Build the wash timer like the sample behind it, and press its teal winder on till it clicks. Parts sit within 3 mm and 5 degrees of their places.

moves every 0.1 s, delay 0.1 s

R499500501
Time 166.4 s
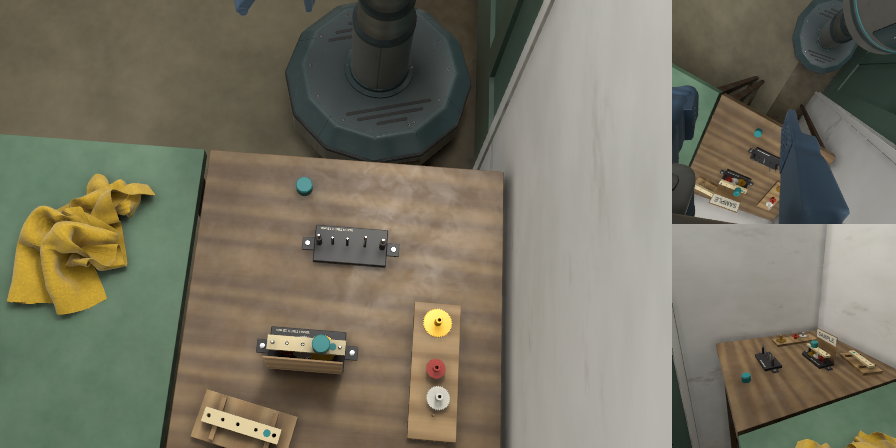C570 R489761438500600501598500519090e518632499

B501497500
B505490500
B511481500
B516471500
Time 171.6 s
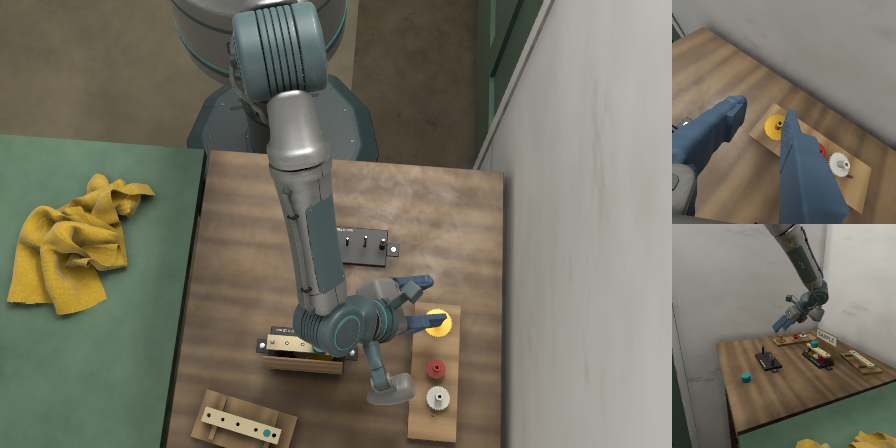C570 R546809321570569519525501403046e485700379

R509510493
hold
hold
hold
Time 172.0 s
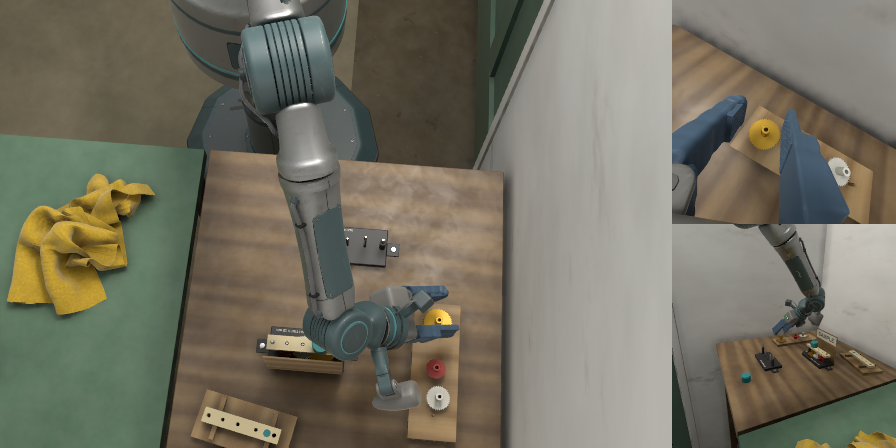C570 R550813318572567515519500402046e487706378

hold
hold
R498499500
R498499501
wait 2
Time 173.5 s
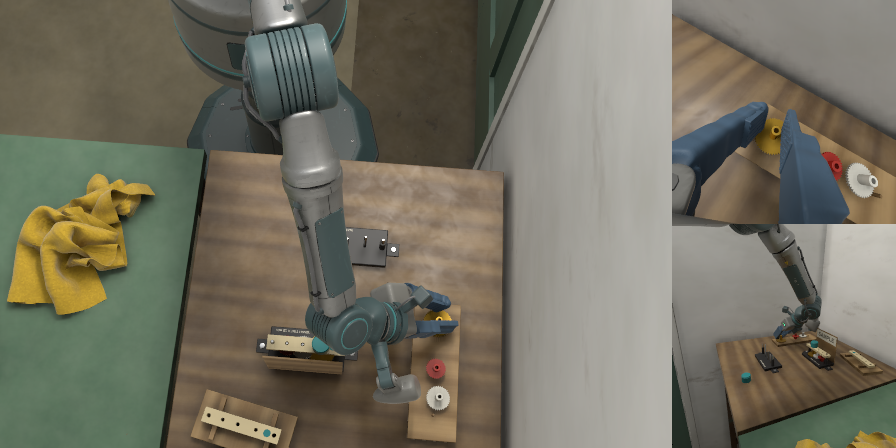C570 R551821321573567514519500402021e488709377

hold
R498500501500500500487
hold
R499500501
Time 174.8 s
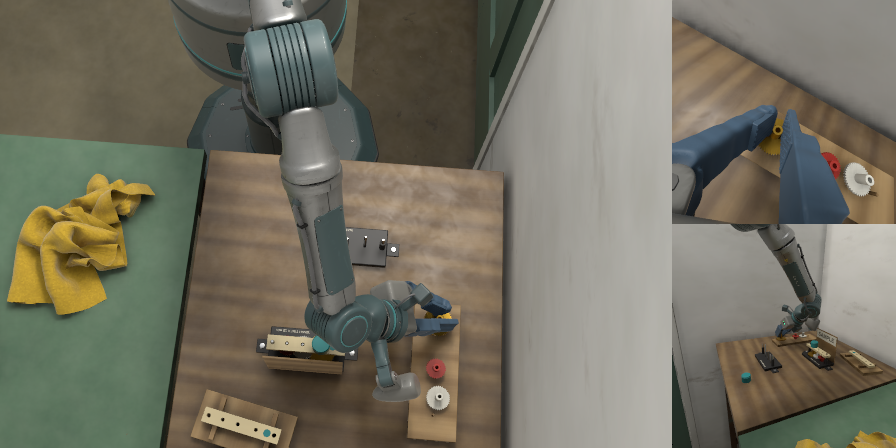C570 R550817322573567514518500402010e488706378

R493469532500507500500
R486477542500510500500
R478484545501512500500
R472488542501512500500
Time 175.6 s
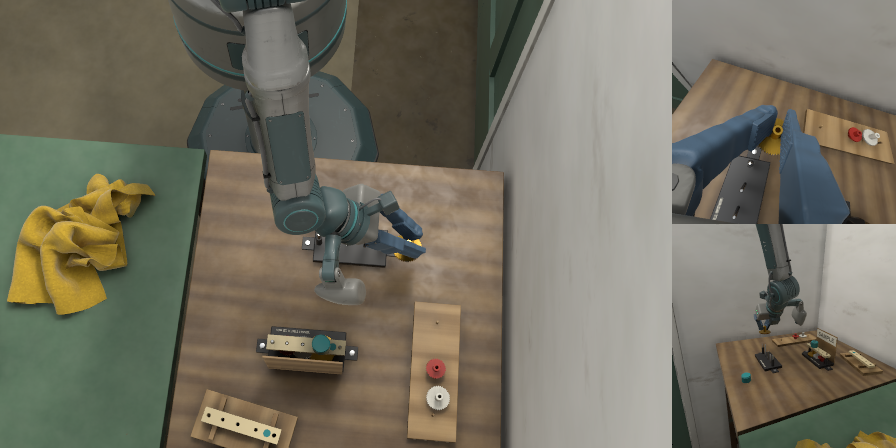C570 R534802349574566491488500401010e479671391

R465510510500508500500
R476513505500505500500
R489510502
R496504501
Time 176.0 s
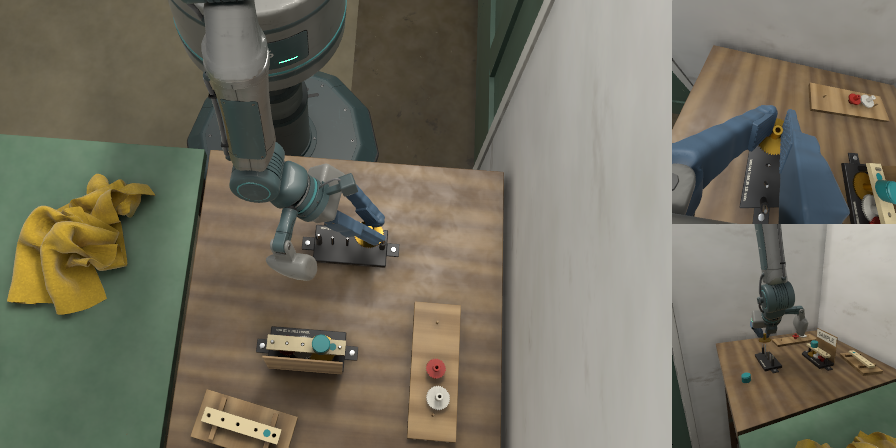C570 R520805354573566482476500403010e471670391

hold
hold
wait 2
R499501501501500500500
R500502501
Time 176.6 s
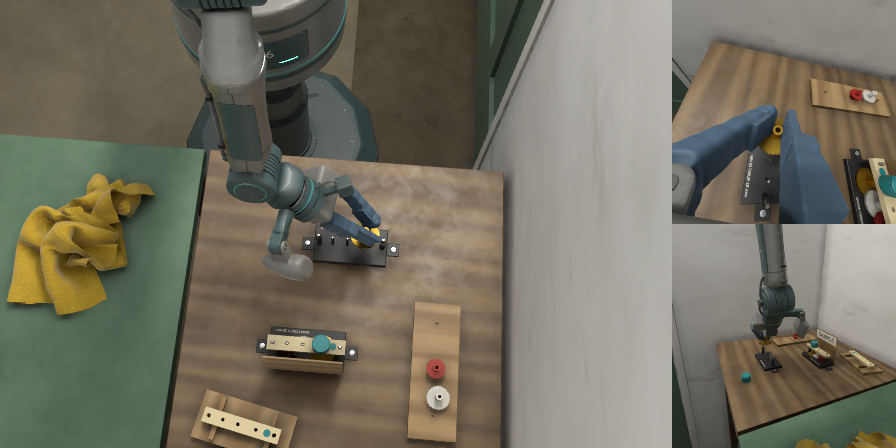C570 R519806354572567482476500403010e470671390

R500504501
R500505501
R499506501
R499506501
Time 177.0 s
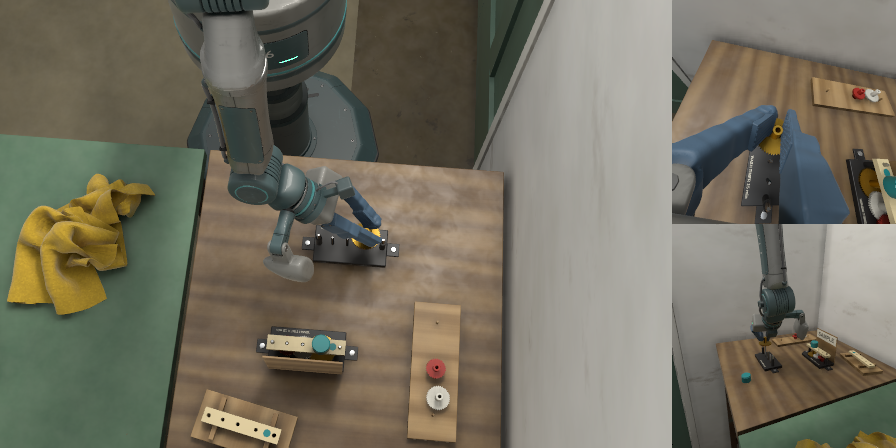C570 R519808354572567483476501403010e470672389

R498506501
R499506501
R499505501500500501500
R499505501
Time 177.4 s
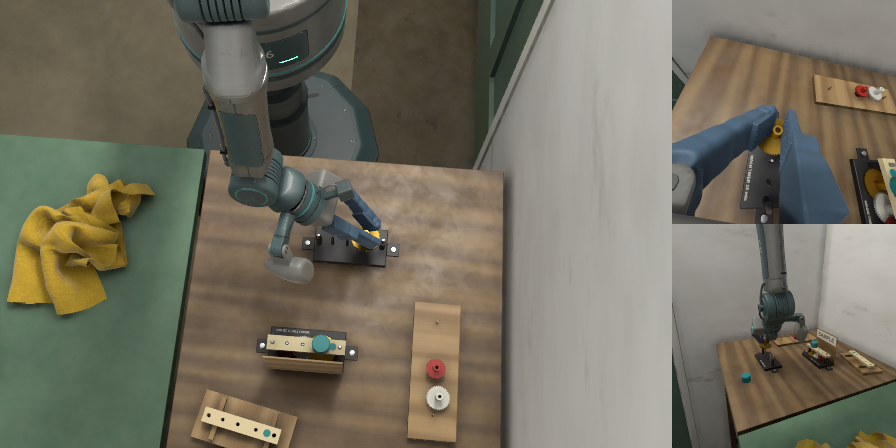C570 R519810354572567482476501403010e470675388

R499506501
R499506501
R499506501
R499505501
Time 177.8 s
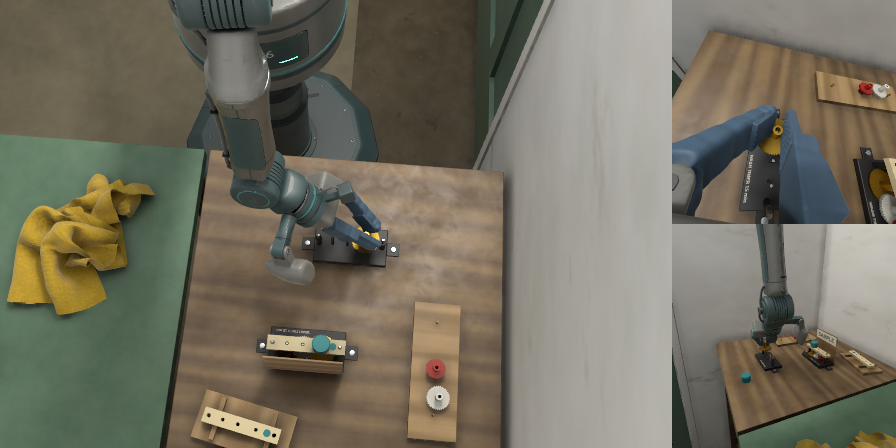C570 R519813354572568482476500403010e471676387

R499506501
R499506501
R499506501
R499505501
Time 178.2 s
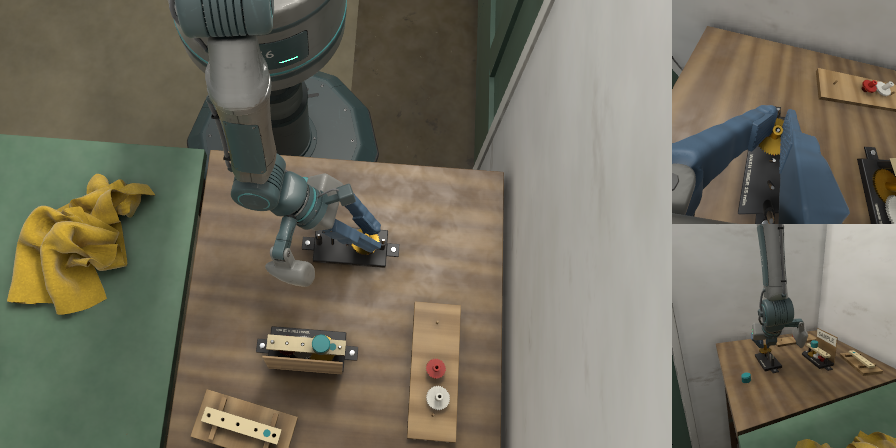C570 R519815354572568483476500403010e471679386

R499505501
R499506501
R499506501
R499506501
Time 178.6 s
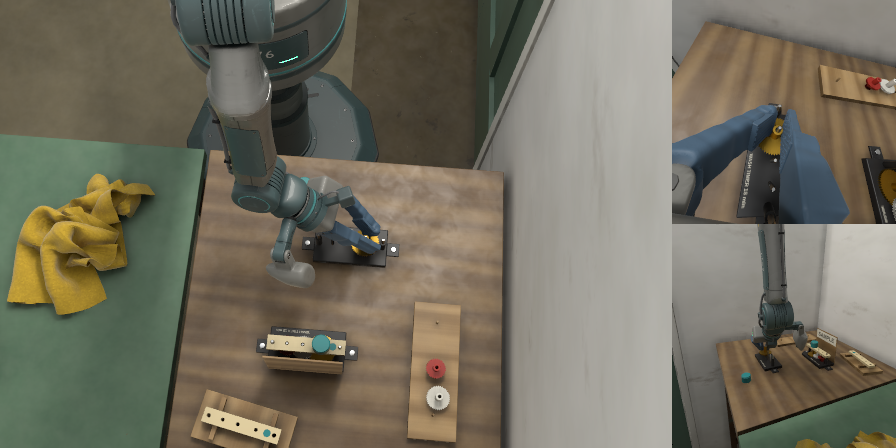C570 R519818354572568482476500403010e471681384

R499506501
R499506501
R499505501
R499505501
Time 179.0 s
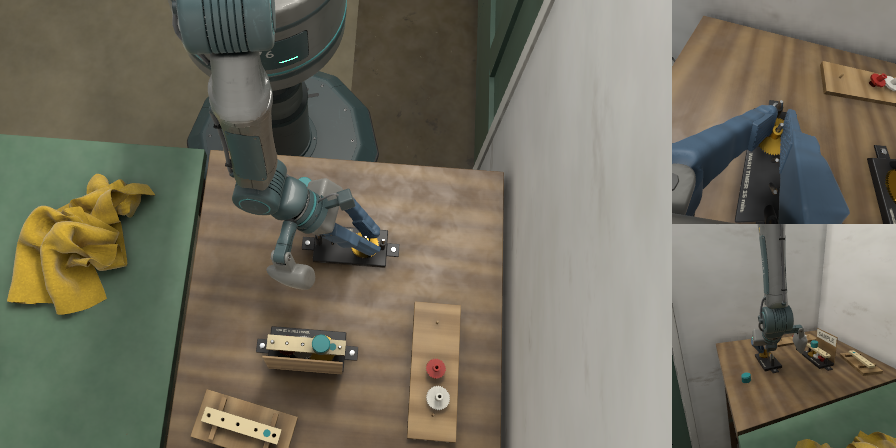C570 R519820354572568482476500403010e471683383

R499504501
hold
R499500501
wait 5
R499500501500500500510
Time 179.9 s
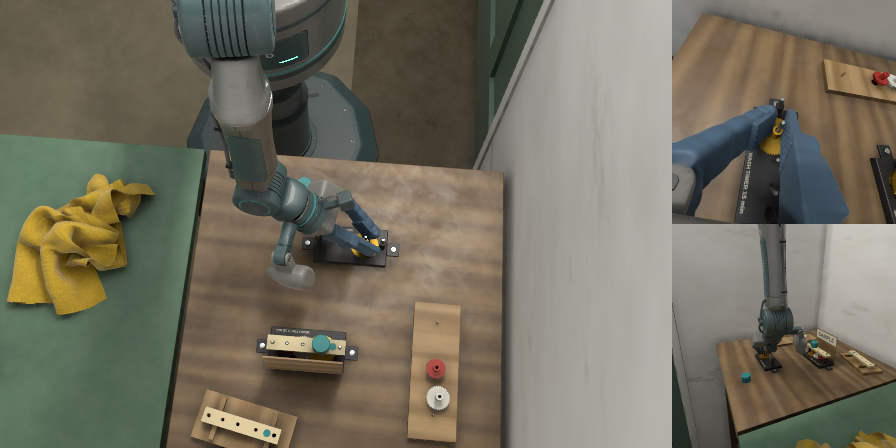C570 R519821354572568482476500403010e471684383

R499500501500500500508
hold
hold
R499499501
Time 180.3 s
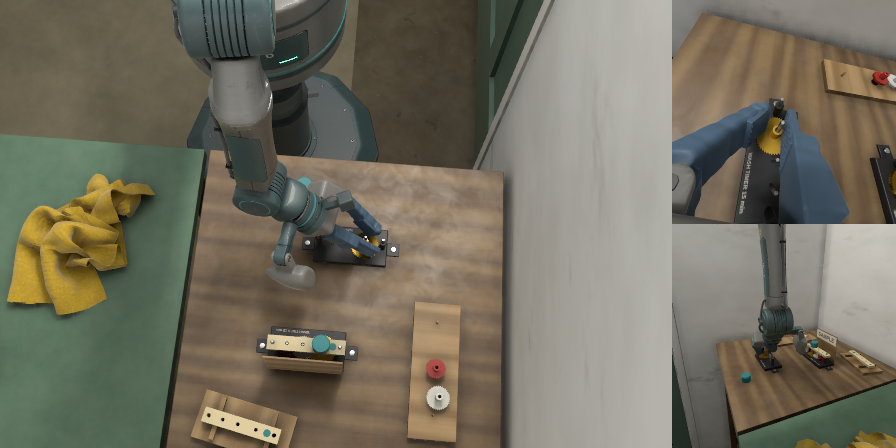C570 R519821354572568482476500403018e471684383

R499498500
R499493499
R499484499
R500471497500500499503
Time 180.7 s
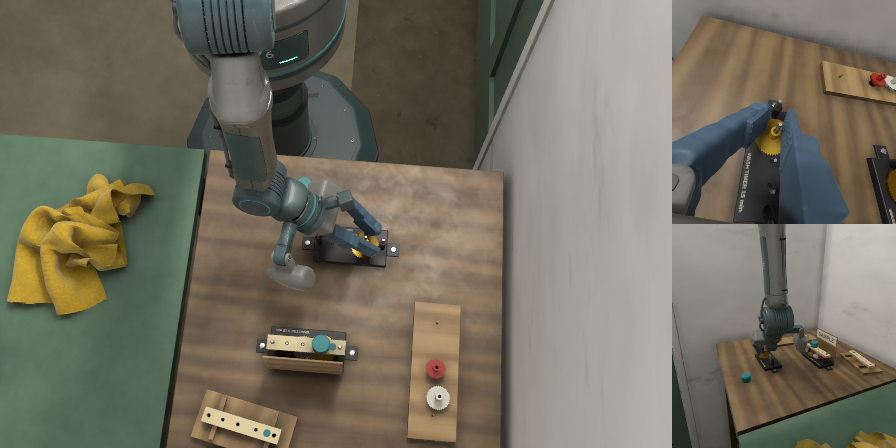C570 R519819354572568482476500403018e471683383

R503459490
R507455479500501500508
R512459467
R516468457500501501506
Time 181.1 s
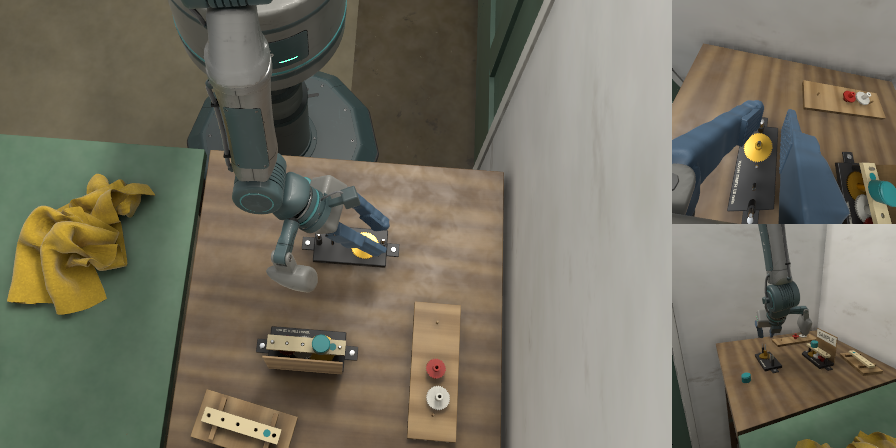C570 R522801345571568482475501403026e472669392

R518478451500502501500
R519486448500503500506
R520492447
R520497446499502500504
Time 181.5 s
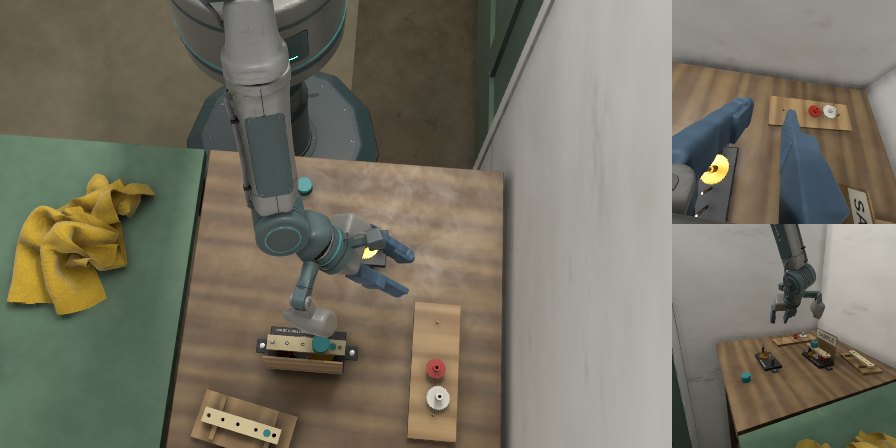C570 R530794326570568481473501404038e476670392

R520502446499503501500
R520507446
R520513447499503500500
R518520450499503500503
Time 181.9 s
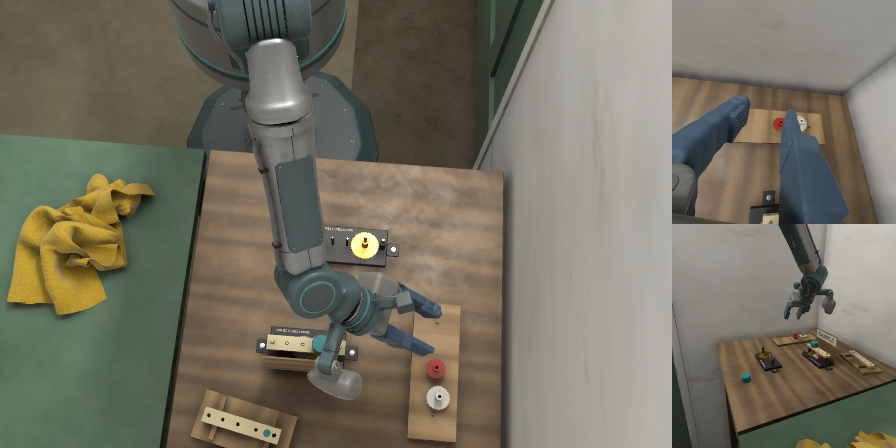C570 R539796304569569479471501404042e481682385

R517528456499503500500
R512533466
R506533480
R502525492
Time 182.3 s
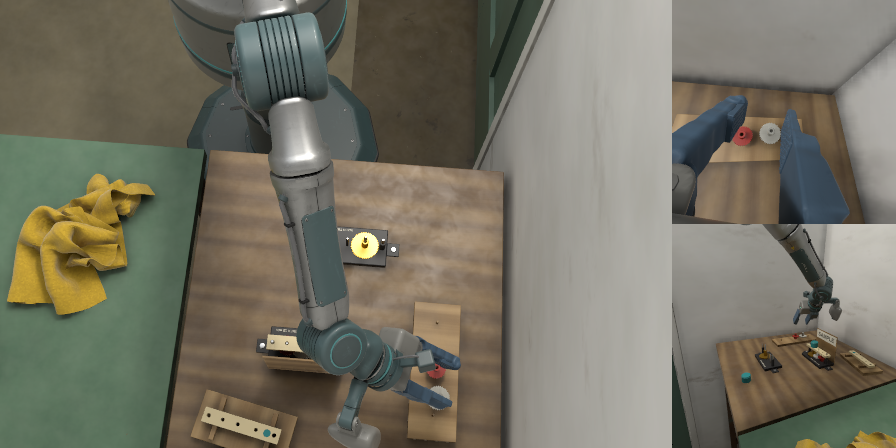C570 R545807287568570478468501405045e485704378

R500513499
R499504501
hold
hold
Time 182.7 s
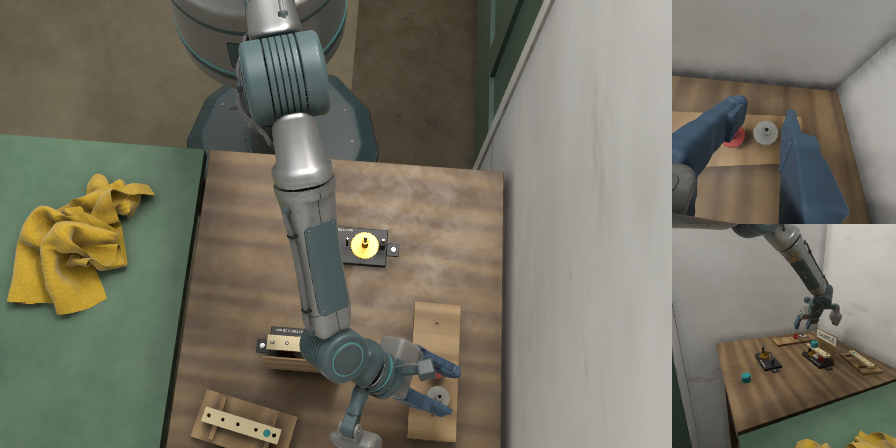C570 R546812285568569477468500405045e486711376

hold
R502505502500500500488
R505510504500500500479
R506515505
R505515505500501500492
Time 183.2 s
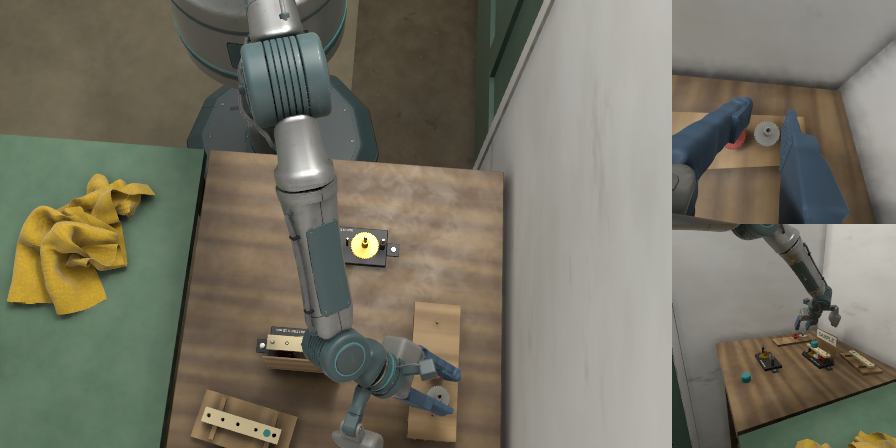C570 R547814286568569477468500405029e486713376

R503514504
R501510504
R499505503
hold
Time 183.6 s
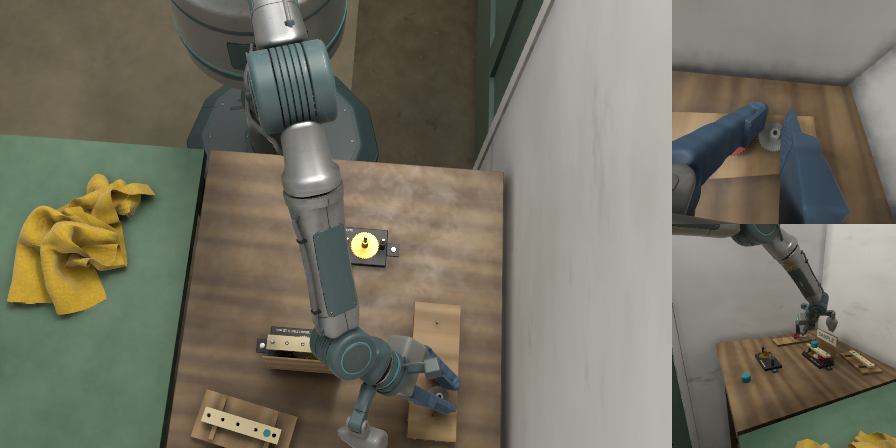C570 R549820287568570476467500406021e488716376

hold
hold
R499500501500500500487
hold
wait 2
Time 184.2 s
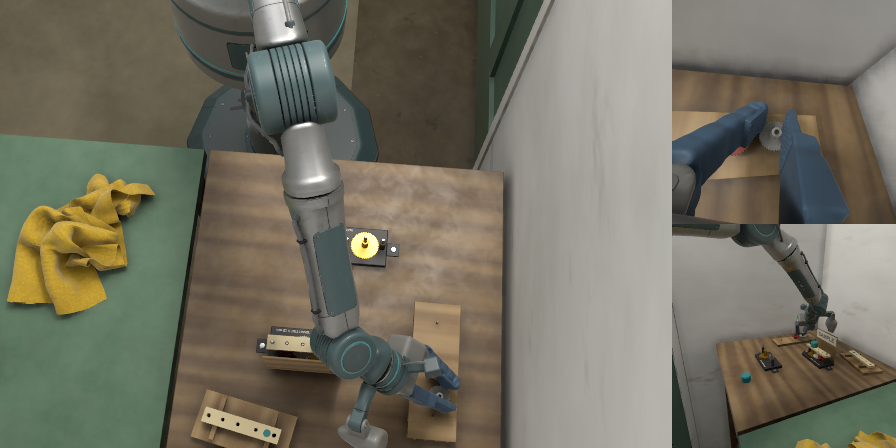C570 R549821288568570476467500406020e488716376

R499499501500500500496
hold
hold
R499500501499500500504
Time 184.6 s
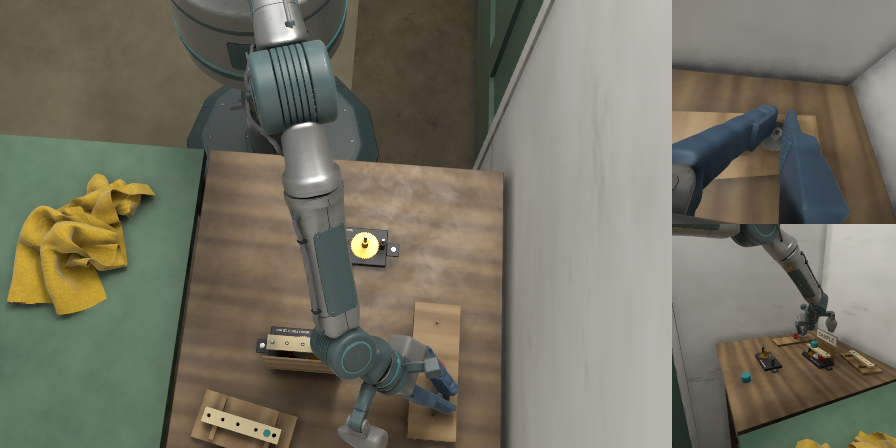C570 R549820288568570477467500406010e488716376

hold
hold
hold
hold
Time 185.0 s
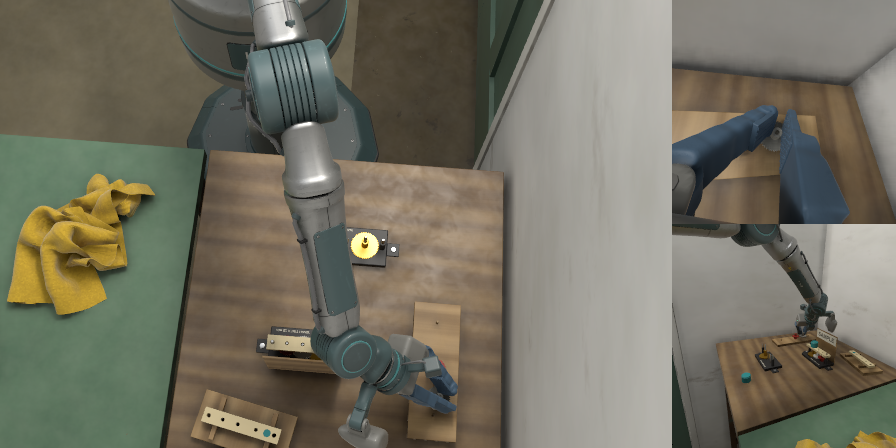C570 R549821288568570476467500406010e488716376

hold
R498490502
R496479503
R490466506
R483461512501499500500
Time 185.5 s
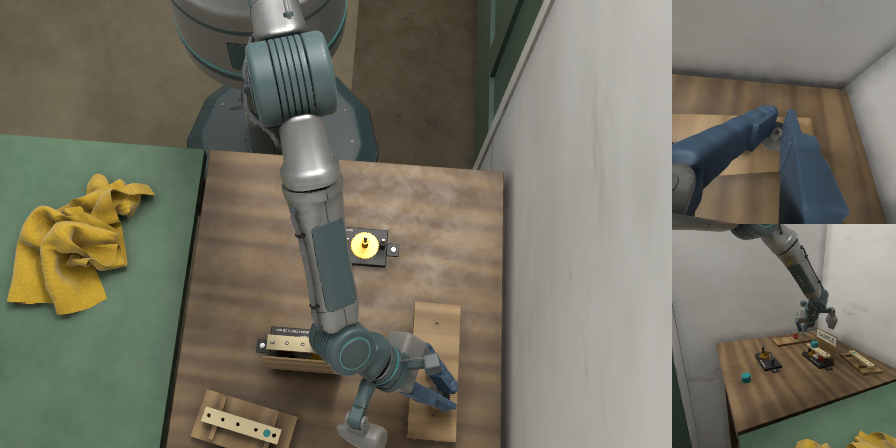C570 R548815288568570476467499406010e488712376

R475460520
R469466527
R465474533500499500500
R465480538
